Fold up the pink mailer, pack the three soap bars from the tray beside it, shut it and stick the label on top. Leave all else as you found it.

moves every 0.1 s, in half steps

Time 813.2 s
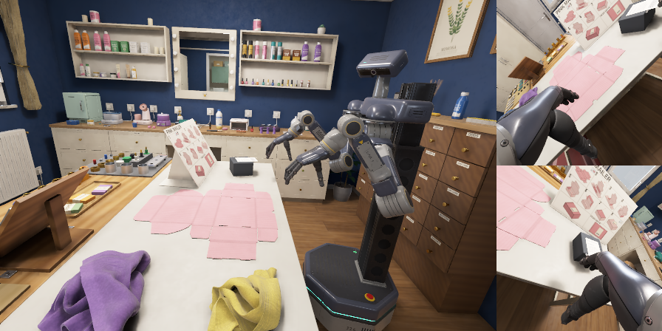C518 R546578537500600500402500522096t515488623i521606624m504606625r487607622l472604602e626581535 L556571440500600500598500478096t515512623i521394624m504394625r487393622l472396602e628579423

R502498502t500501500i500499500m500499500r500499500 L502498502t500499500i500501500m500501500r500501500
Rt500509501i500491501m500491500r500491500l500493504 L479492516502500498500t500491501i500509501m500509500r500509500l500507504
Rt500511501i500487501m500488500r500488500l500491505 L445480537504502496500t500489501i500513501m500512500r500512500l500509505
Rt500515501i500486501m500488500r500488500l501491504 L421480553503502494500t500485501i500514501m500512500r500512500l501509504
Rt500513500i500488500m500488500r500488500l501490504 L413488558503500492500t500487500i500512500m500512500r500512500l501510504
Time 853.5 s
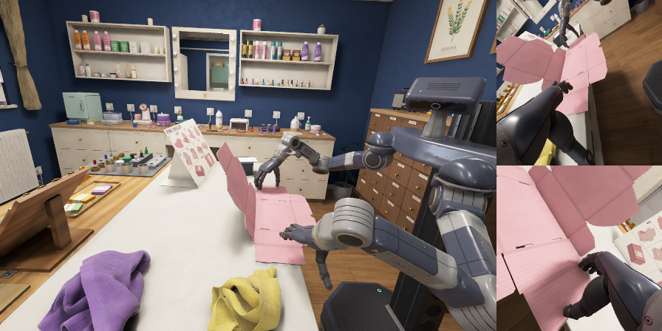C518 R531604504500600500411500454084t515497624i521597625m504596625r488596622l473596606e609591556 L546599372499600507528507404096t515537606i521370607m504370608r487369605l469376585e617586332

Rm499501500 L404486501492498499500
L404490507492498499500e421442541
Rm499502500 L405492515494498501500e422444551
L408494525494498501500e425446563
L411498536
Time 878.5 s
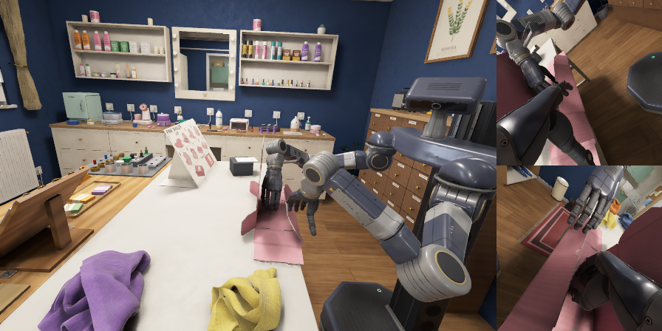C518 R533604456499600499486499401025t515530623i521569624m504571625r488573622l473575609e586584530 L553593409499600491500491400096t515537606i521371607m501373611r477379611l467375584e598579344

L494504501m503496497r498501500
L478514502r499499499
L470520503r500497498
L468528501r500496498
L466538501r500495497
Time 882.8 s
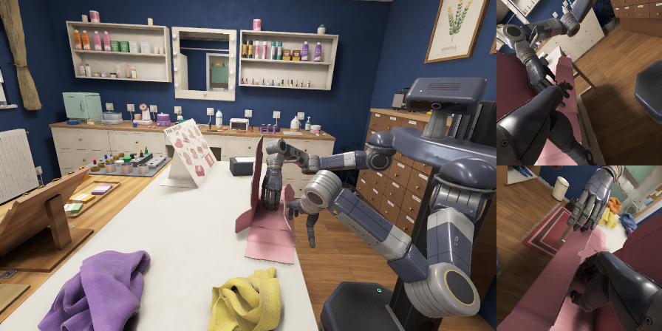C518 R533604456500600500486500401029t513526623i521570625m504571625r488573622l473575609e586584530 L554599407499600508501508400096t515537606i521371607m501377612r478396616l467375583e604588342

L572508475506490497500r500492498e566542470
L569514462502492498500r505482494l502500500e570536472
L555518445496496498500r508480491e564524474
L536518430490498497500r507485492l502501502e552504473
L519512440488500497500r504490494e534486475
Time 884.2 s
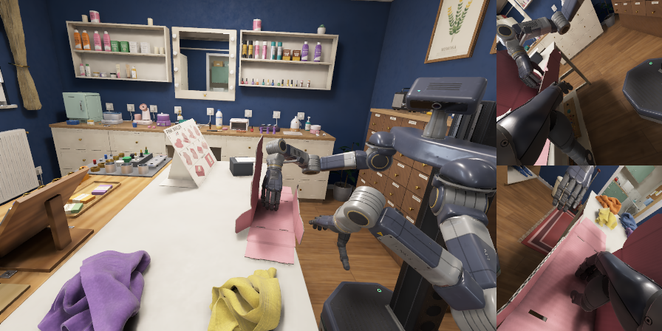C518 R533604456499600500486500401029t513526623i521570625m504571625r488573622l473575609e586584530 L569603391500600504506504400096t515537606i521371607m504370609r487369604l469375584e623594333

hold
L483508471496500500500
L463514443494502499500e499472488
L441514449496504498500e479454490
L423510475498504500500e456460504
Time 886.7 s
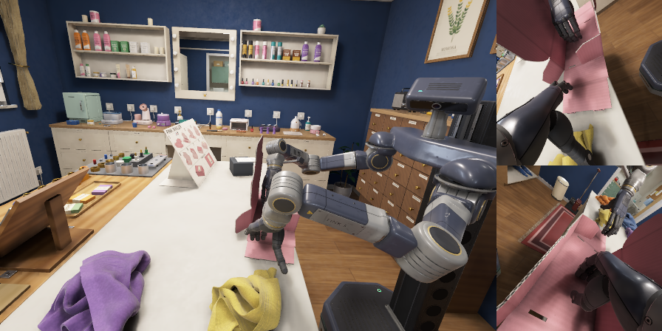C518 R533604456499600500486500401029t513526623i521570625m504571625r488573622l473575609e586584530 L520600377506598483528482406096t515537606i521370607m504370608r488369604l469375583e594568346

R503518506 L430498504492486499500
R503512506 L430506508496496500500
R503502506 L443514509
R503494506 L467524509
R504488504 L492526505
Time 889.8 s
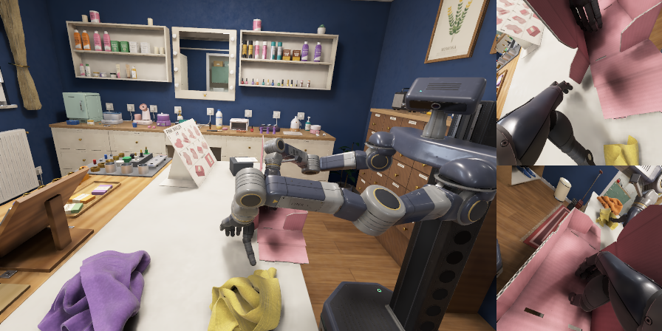C518 R532604458500600500489500401036t515521625i521572626m504574625r488573622l473575609e585583530 L504602384506598484528483406096t515537606i521370607m504369608r488369604l469375583e580559370

Rm500499500 L512504543502510502500
L538506517506512503500e524532434
L559508491510514503500
Rt501500500i500503500 L575512483516516501500
L581516489522516502500
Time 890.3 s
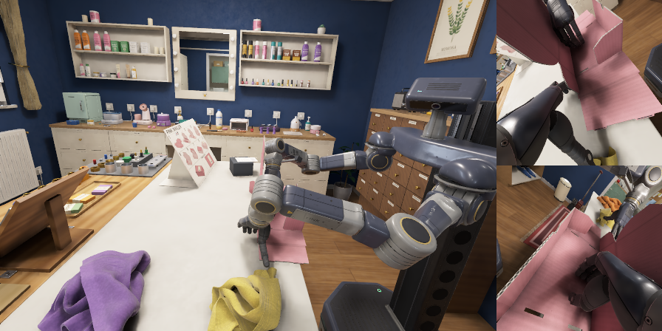C518 R532604458500600500489500401036t515521625i521571626m504573625r488573622l473575609e585583530 L515604388502599490517490402096t515537606i521370607m504369608r488369604l469375583e587568355

L581516509520518502500
L573510533512518501500i501501500e537542464
Rt502501500 L552506562506518499500e511522493
L527508580502514498500i502500499e490514517
L509506581500510498500i501499499e478506528
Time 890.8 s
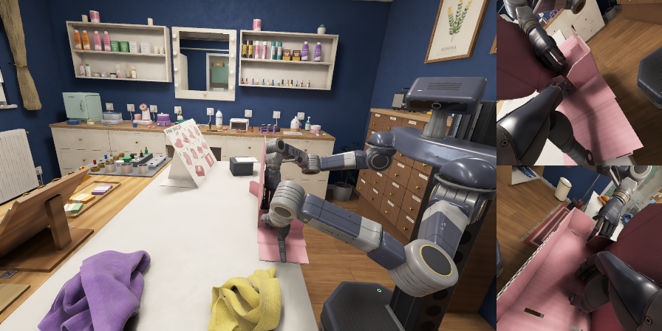C518 R532604458500600501489501401036t515521624i521571625m504572625r488573622l473575609e585583530 L531607401500600500502500400096t515537606i522371607m503370609r488369605l470376584e595579347

Ri500504501 L502506566i500499500m501500499e480504526
L500504544e488502517
L500502518
L499500490
Ri501505501 L499498464
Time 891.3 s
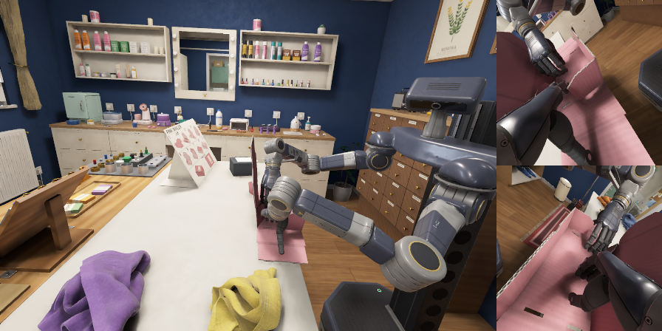C518 R532604458500600500489500401036t515521624i521572625m504573625r488573622l473575609e585583530 L531607408500600500500500400096t515537606i521370607m504370608r488369604l469375583e593580351

L499496446
L501496444500496500500
L505494443500494500500
L511494441502492500500e526498472
Rm500499500 L525496439504488500500e539506462
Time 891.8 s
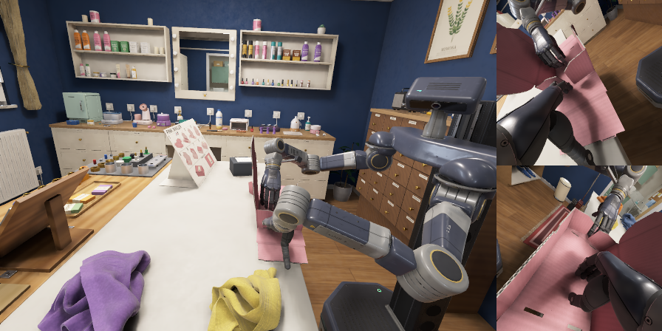C518 R532604458500600500489500401036t515521624i521572625m504573625r488573622l473575609e585583530 L532606391500600501505501400096t515537606i521370607m504370608r488369604l469375583e598580344

L543498442508484499500e558522454
L540498458508488501500
L521498484504494500500
Ri500506501 L504500500
Rm499500500
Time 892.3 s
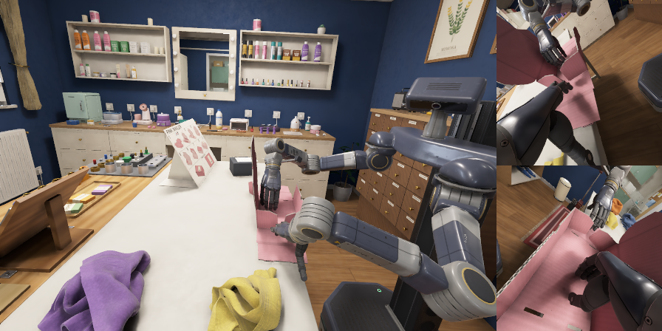C518 R532604458500600500489500401036t515521624i521572625m504572625r488573622l473575609e585583530 L539606384500600505513506401096t515537606i521370607m504370608r488369604l469375583e607583337

Rt501502500
L481500514496506500500
L455500534492512501500
Rm500501501 L453502557492514499500
Ri501506502m501501501 L473504573494514499500
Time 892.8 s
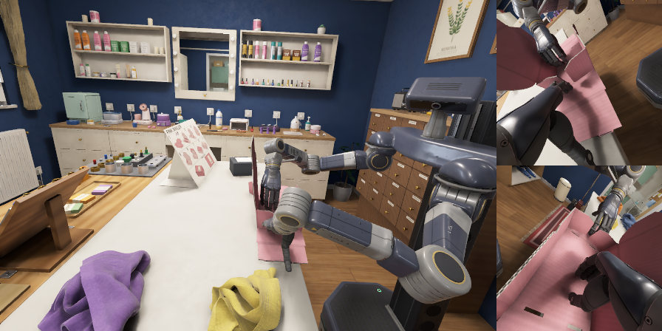C518 R532604458500600500489500401035t515521624i521572625m503572625r488573622l473575609e585583530 L531606393501600501504501400096t515537606i521370607m504370608r488369604l469375583e598580344

L487506576496510500500e465492535
L493506573500506502500e471496531
L490504561500504502500e475498530
Ri500507501m500501500 L482504548e475494530
L484502528
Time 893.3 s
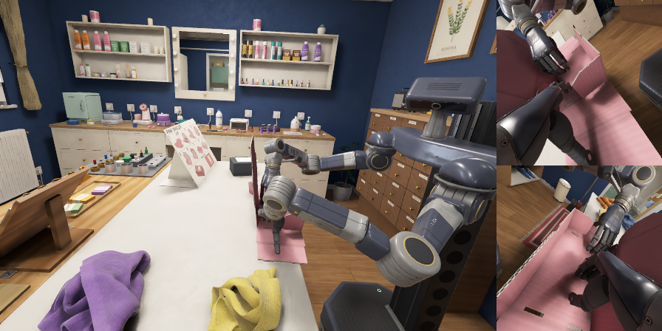C518 R532604458500600499489499401036t515521624i521572626m504572626r488573622l473575609e586584530 L528607409500600500499500400096t515537606i521370607m504370608r488369604l470376584e591578352

L491500509
L501500486
L512500461l499498497
Ri501507501 L517496442
Ri501507500m500499500 L514494436500496498500
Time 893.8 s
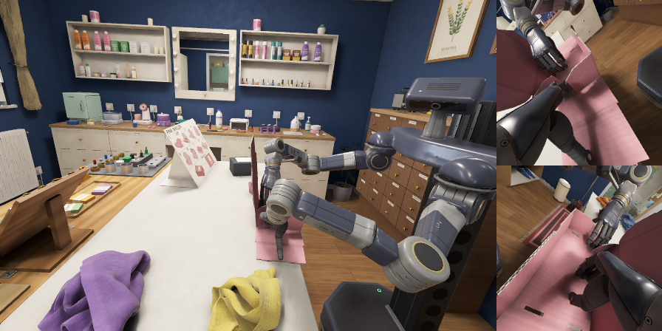C518 R532604458500600499488499401036t515522624i521572626m504573626r488573622l473575609e586584530 L530607401499600500500500400096t515537606i521370607m504370608r488369604l470376584e593579349

L506492431500492498500
Rt500501500m500499499 L495492424500488500500l499499498e518486474
L470490436502488500500
Ri501505501 L440488461502488500500
L424488487504492500500
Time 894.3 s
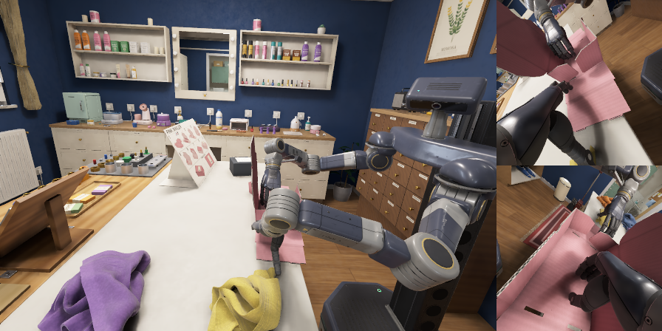C518 R532604458500600500488500401036t515521624i521574625m504572625r488573622l473575609e586584530 L521604385500600502510502401096t515537606i521370607m504370608r488369604l470377586e594575347

Rt501501500i501504501 L422490503504496502500
Ri501504501m500501501 L434492522506500501500l500498497
L449494539506504501500
Ri501504501 L468496549504506502500
Rt500501500 L486498549504508502500
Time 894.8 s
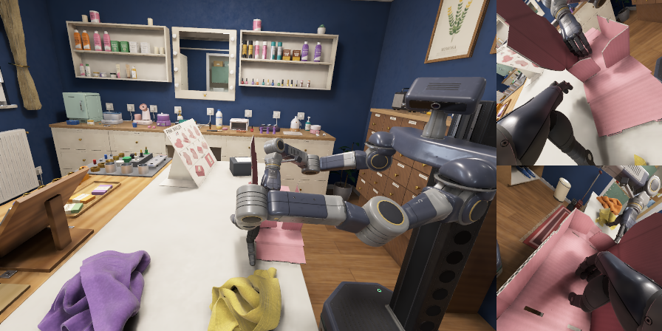C518 R532604458500600500488500401037t515521624i521574625m504572625r488573622l473575609e586584530 L508603394500600508508508401096t515537606i521370607m504370608r488369604l470377586e581565367

Ri501503501 L496500547504508502500
L500502546504510502500
L505502536502510502500
L516500519502510500500
Ri501503501 L524500504500508500500
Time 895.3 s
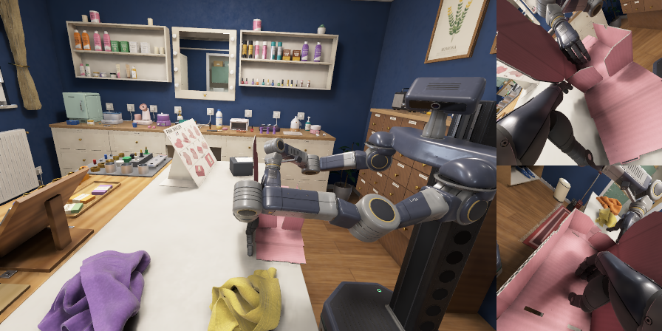C518 R532604458500600500488500401037t515521624i521573625m504572625r488573622l473575609e586584530 L509603402500599510498510401096t515537606i521370607m504370608r488369604l470377586e579565372

L526500500500506500500
Ri500502501 L515500489498498500500
L495498470496488498500e505488488
L491498449494480499500
Rt500502501 L504498429494480501500
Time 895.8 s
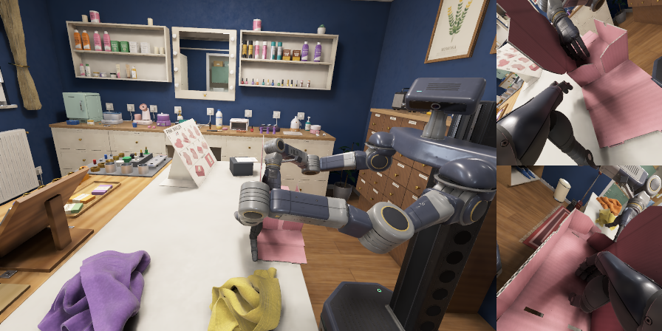C518 R532604458500600499489499401037t515521624i521573626m504572625r488573622l473575609e586584530 L510602394500600507508507401096t515537606i521370607m504370608r488369604l470377586e582567364

Rm499500500 L530502429496484500500
L557508445500488500500
L577512463502492500500
R502524502t500501500i501502500m501500500 L584512476504494500500e576554429
Rm501500500 L585510488506494499500e577548441
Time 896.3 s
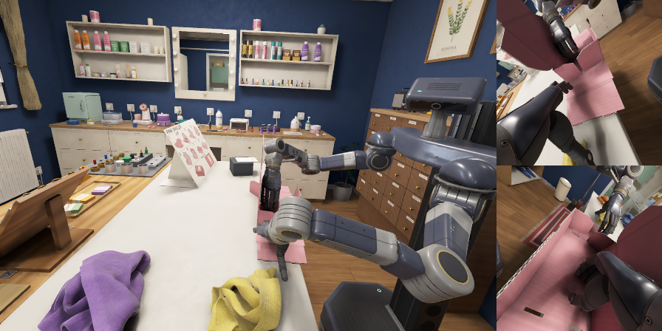C518 R532604458500600500489500401036t515521625i521573626m504572626r488573622l473575609e585583530 L528605382498600507517508402096t515537606i521370607m504370608r488369604l470377586e599579343

L588510494506496499500e576546451
Ri500501500 L568508496506498499500
Rt500501499 L532504499504500500500
hold
hold
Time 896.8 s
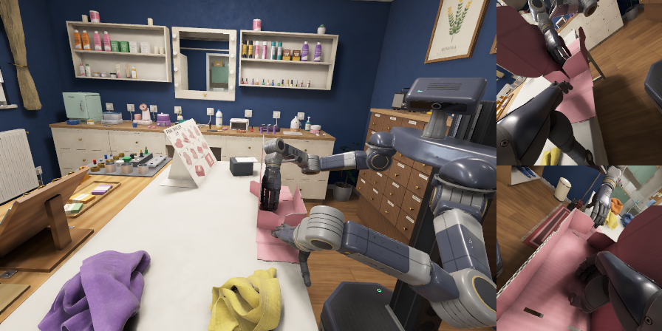C518 R532604458500600500489500401037t515520624i521573625m504572625r488573622l473575609e585583530 L539606381498599511519511402096t515537606i521370607m504370608r488369604l470377586e611586336

Rt500502500
L511498513494506499500
Rt501503500 L531496535484516497500
L536498561482522498500
L525504580488524499500
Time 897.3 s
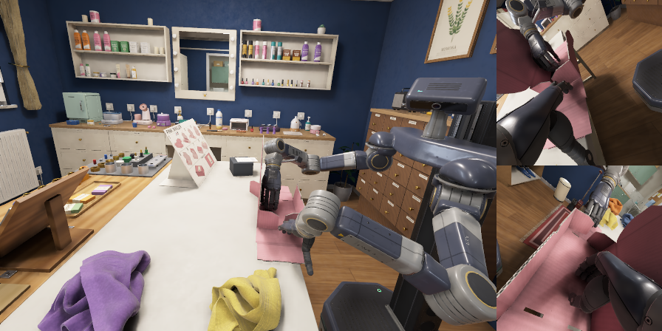C518 R532604458500600500489500401037t515521624i521573625m504572625r488573622l473575609e585584530 L545606390500600501507501400096t515537606i521370607m504370608r488369604l470377586e609585337

L514508585496520498500e466496525
L507508580500512500500e472498523
Ri500500501 L510504567500506500500
Rt501504500 L521504550
Rm499501500 L519502528i501498498
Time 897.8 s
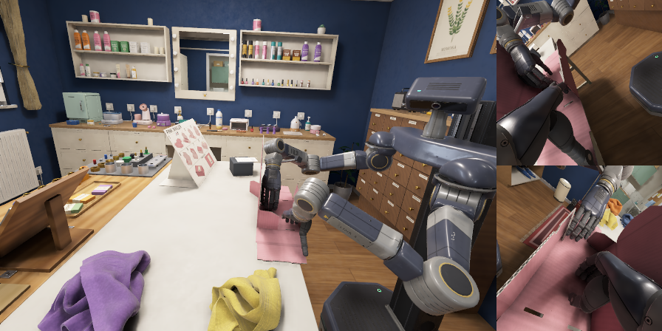C518 R532604458500600500489500401037t515521624i521573625m504572625r488573622l473575609e586584530 L549607407500600499498499400096t515537606i519371608m504370608r488369604l470377586e602585342

Rt501504501 L511502511
Rm500501500 L499500490
L485500467i504498499
Rm501499500 L479498450500500500500i504499500
L487496441500498500500i503500500e513490485
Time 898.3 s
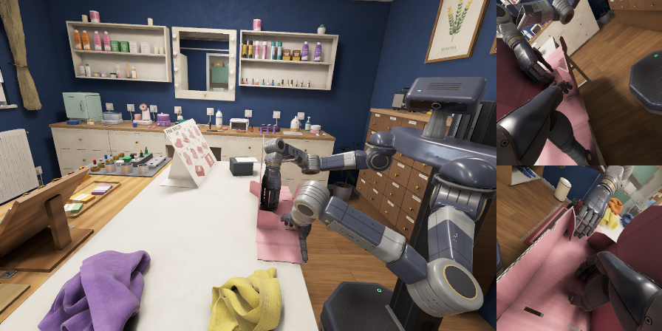C518 R533604458500600500489500401036t515521625i521573626m504573625r488573622l473575609e585583530 L546607400500600500499500400096t515537606i522369606m504370608r488369604l470377586e603585341

L500492436500494500500e526492476
Rt501503499 L508490431500488500500i500501501e536498473
L526490435500484500500i498501501e547506470
L552490451500484500500e561514466
Ri501500500 L571490469502488500500e568522470
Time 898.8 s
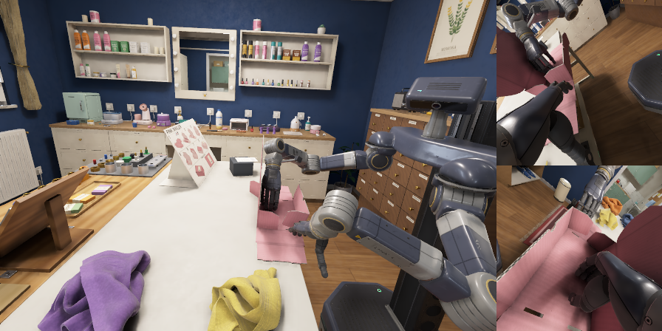C518 R533604458500600500489500401036t515521624i521572626m504572625r488573622l473575609e586583530 L554604384500600501511501401096t515537606i521370607m504370608r488369604l470377586e615586333

L583492486504492500500e572530475
L581492505506496499500e563528484
L568492522504500500500
Rt501504500 L548492542504506500500
Ri500499501 L529496556506510499500
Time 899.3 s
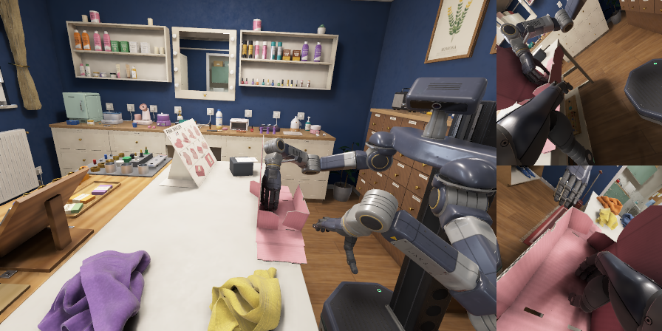C518 R532604458500600500488500401036t515521624i521573625m504572625r488573622l473575609e585584530 L572602390499600505511505401096t515537606i521370607m504370608r488369604l470377586e629593330

L510500563506514499500
L494502567508518499500e459502518
Rt501505499 L483502554508516499500e459498516
L478502528504510500500
L477502510502506500500
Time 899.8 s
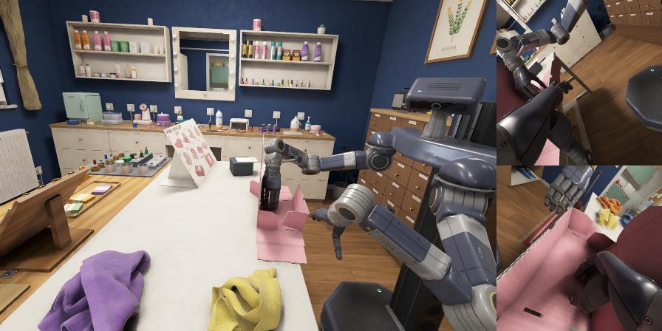C518 R532604458500600499489499401034t515523624i521572626m504572625r488573622l473575609e585584530 L569603402500599510499510401096t515537606i521370607m504370608r488369604l470377586e620593334

L478500504
L478500504500502500500
Rt500502500i500501500 L476500504l499497496
L496502498500498502500
Rt500501500 L531504485502488502500l499496495
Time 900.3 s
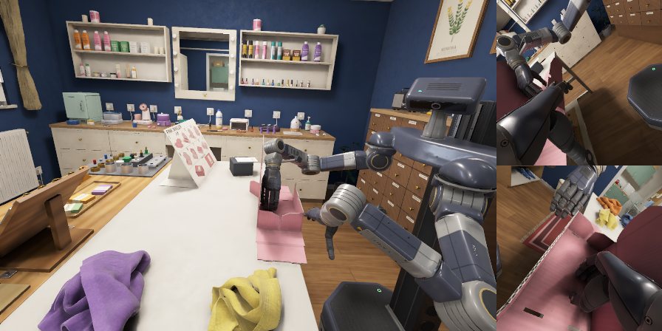C518 R532604458500600499489499401033t515524624i521572625m504572625r488573622l473575609e586584530 L566603402500599511499511401096t515537606i521370607m504370608r488369604l470376585e616593335

L549510469508478501500l499498497e579534481
Rt500499501 L546516452512472501500l500499499
L535522441514468501500
Rt500499501 L521524440516468503500
Rt500498501 L509528441518468502500
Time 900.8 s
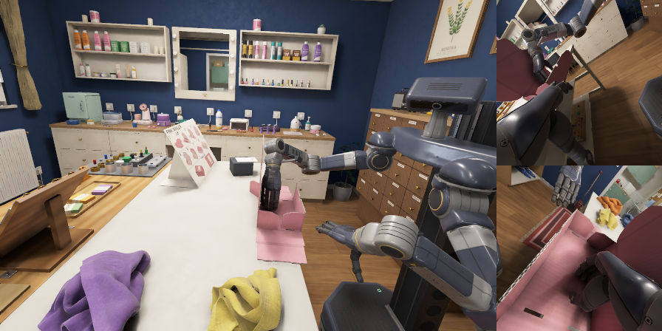C518 R533604458500600500489500401033t515524624i521572625m504572625r488573622l473575609e585584530 L575608388493597523526524406096t515537606i521370607m504370608r488369604l469375583e641606334

Ri501501500 L501534446518470504500
Rt500497500 L493538450517470507500
L488542453517470508500e552544543
Rt500496500 L487534465513476507500
Rt500496501 L493516485
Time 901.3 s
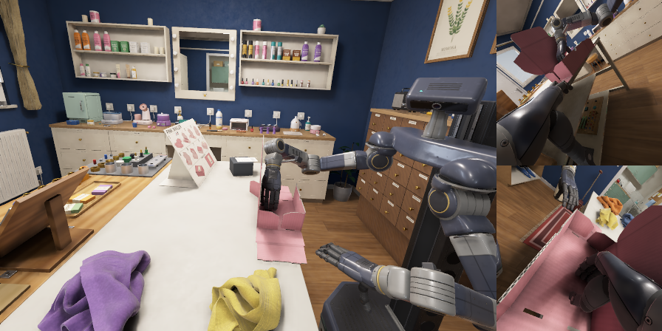C518 R532604458500600500489500401034t515523624i521572625m504571625r488573622l473575609e585584529 L572618377480592534546540420096t515537606i521370607m504370608r488369604l469375583e656619345

Rm499501500
Rt500496501 L500500502
Ri500501501m499501501
Rt499495501m500501501 L500510502502498500500
L500532502504494504500
Rt499495501i501502501 L496546500507490505500
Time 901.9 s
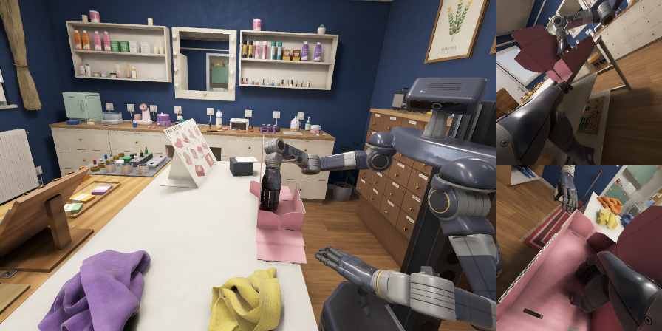C518 R532604458500600500489500401034t515523624i521571625m504572625r488573622l473575609e585584529 L572621377479591535547541422096t515537606i521370607m504370608r488369604l469375583e658621348

Rt499494501 L488548501509490505500
Ri501503501m500502500 L480536502506494503500e491526537
L470518503e477512514
Rt499493501 L464504503
L464498503
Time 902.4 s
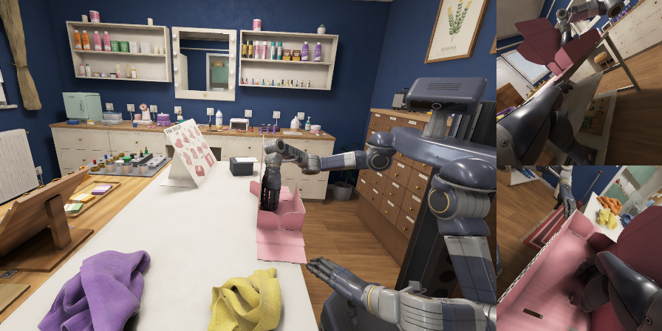C518 R532604458500600500488500401034t515523624i521571625m504573625r488573622l473575609e585584529 L566629377475589538549546426096t515537606i521370607m504370608r488369604l469375583e655626355

Ri500504501m500499500 L472484503
L482460500500498500500
Rt499492501 L488440499500500500500
L488424501498504500500
Ri501505501 L487418507496508498500e461450445
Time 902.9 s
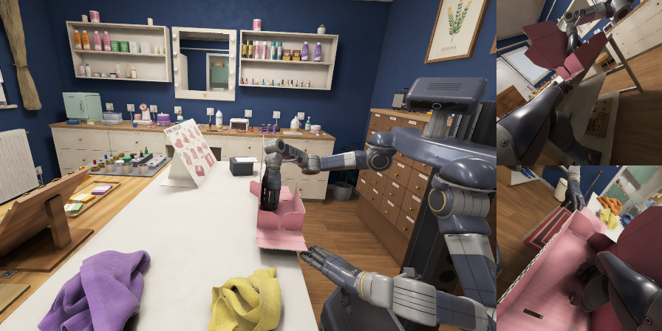C518 R533604458500600500489500401034t515522624i521571625m504572625r488573622l473575609e585584529 L561619377475589538549545426096t515537606i521370607m504370608r488369605l469375583e648620346

L483418516494514497500e448436440
L476422522489520493500
Rt499491501i501506501 L466428527483524492500m499498499
L463436532481528492500m499498499e408402464
L461446532479528492500e412400478
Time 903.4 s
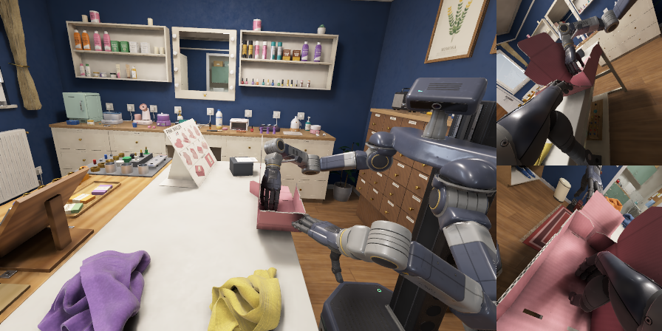C518 R532604458500600500489500401034t515522624i521571625m504572625r488573622l473575609e585584529 L554597382488595530535532412096t515537606i521371607m504370608r488369604l469375583e629598333

L470462525483520493500m499498500e433426492
Ri500507501 L487482513492510497500
Rt498490501 Li500499499
hold
Ri501508501
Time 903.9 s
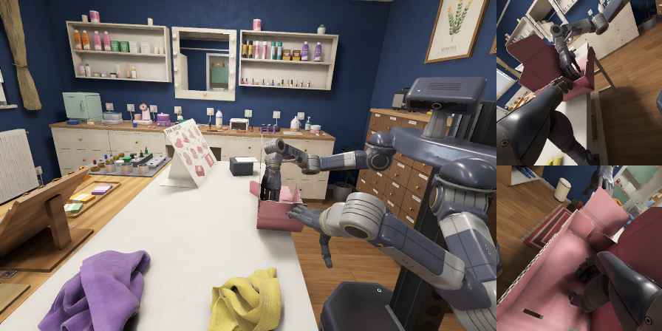C518 R533604458500600500489500401034t515522624i521571625m504572625r488573622l473575609e585584530 L550592384494597523527524407096t515537606i521371607m503369608r488369604l469375583e620588332

Lm501500499
Rt499489501 L491488515496506500500t500493506i500508507m501510507r500509507l502507508
L477470534488514499500t500488510i500512510m501514510r500512510l503510511
L466458543484522495500i500511510m500512510r500512510l502510511
Ri501509501 L464460541482526496500t500492506i500512508m500511508r500512508l501511509
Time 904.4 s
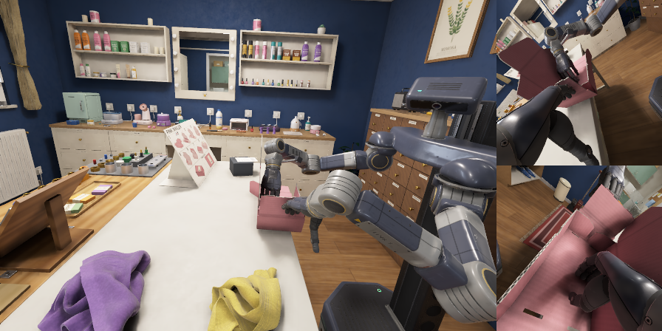C518 R532604458500600500489500401035t515522624i521571625m504572625r488573622l473575609e585584530 L545586391498599516516516402096t515526615i521382617m504383619r488381615l472385594e610580334

Rt498489501 L468464541482526498500t500494503i500514508m500511507r500513508l500511509
L472466543482524500500t500496502i500514507m500512505r500513506l500510507
L478470548482520500500t500496502i500512505m500512503r500512503l500510506
Rt498489501 L485480554486514501500t500495503i500511502m500511501r500512501l500509505e459456538
Ri501509501 L491494555492508501500t500492505i500510501m500512500r500512500
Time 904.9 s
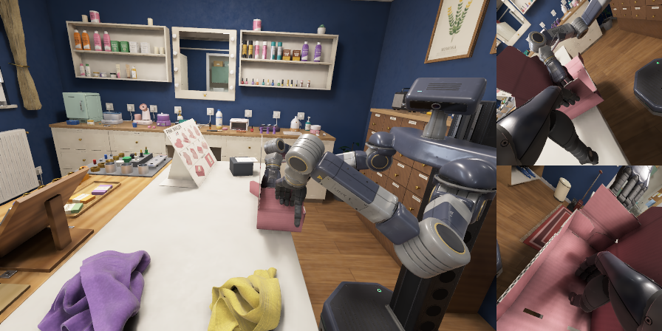C518 R533604458500600500489500401035t515522624i521572625m504572625r488573622l473575609e585584530 L539579402500600501497501400096t515518620i521402626m504403626r488401622l472401605e594565346

Rt498488501 L495508553t500491505i500511500m500511500r500512500
L496522549t500488504i500511500m500512500r500512500
Rm501501500 L498532542t500488502i500510500m500512500r500512500l500502501
L499534538t500489501i500510500m500512500r500512500l500506503
Ri500508501 L501532538t500489500i500511500m500512500r500512500l500507503
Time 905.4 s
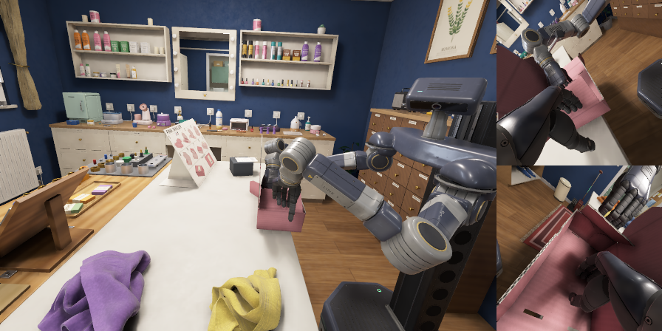C518 R533604458500600500489500401037t514521624i521573625m505573625r488573622l473575609e585584529 L538584414500600501497501400061t515500625i521425625m504424625r488421622l472406608e591567350

L501536538t500490500m500505500r500511500l500508502
Rt499488501m499499500 L501542536t500490500i501504501m500505500r500505500l500514501e495514509
Ri500507501 L501548532t500490499r500504500l500512500
Rt500489501 L500556526t500490500l500511500
L499548512t500488500i500498500m499500500l500505500
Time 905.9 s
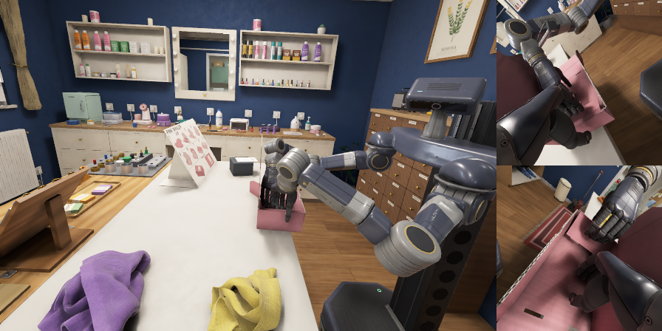C518 R533604458500600500489500401037t514521624i521574625m504572625r488573622l473575609e585584529 L539593422500600501496501400039t515485624i521431626m504430625r488430622l472424609e589572353

Rt500489501i501506501 L500538498t500497500i500503499m500501500r500505500l500508500
L501530488t501496499i499506499m500502499r500507500l500510500
Rt500489501i500505501 L500522482t501495499i499509499m500505499r500508500l500510500
L499514484r500501500l500508500
Rt500490501 L499506492t500495499i500505499m500504500r500502499l500505500
